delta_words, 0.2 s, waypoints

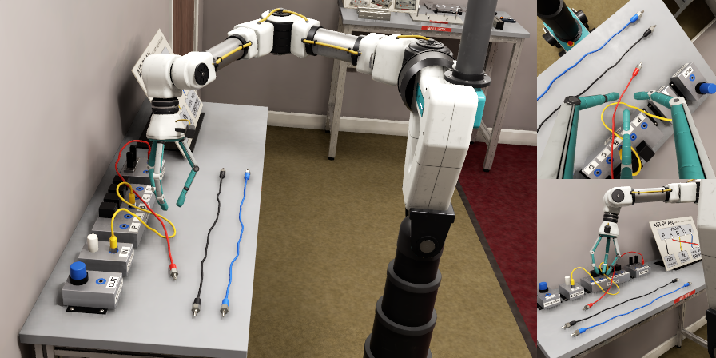R -172 770 1285, 7 96 -27, -96 -1 -29, 33, tips 0 -23 200, 20 11 200, -20 12 200. Base. Camera 894, 3 47 88, 100 -7 0

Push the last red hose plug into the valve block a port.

R down 36 near 73 tipnear 2 cw 8 tipright 2 open 1t500499500i500500500m500500500 B500500500
